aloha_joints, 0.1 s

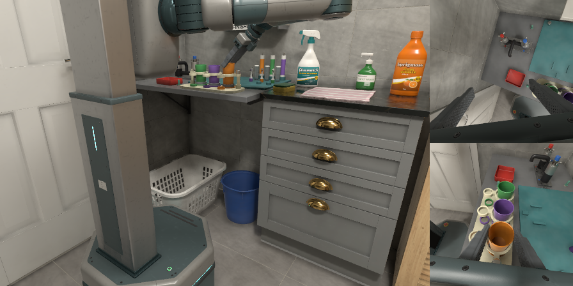R joints 98 59 -100 128 -69 45 -29, 475 -109 994, 1 70 -72, 100 -2 0, 55. L joints 158 28 -127 94 130 -103 69, 497 262 1335, 7 31 -95, 42 -87 -25, 128. Torso joints 664. Base. Camera -654 -836 1093, 76 55 -35, 58 -81 -1
[2.762, 0.485, -2.224, 1.646, 2.271, -1.803, 1.213, 1.00, 1.708, 1.026, -1.737, 2.239, -1.207, 0.778, -0.499, 0.43, 0.664, 0.000, 0.000, 0.000]

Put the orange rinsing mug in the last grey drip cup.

[2.762, 0.485, -2.224, 1.646, 2.271, -1.803, 1.213, 1.00, 1.695, 1.026, -1.747, 2.245, -1.237, 0.765, -0.494, 0.42, 0.664, 0.000, 0.000, 0.000]
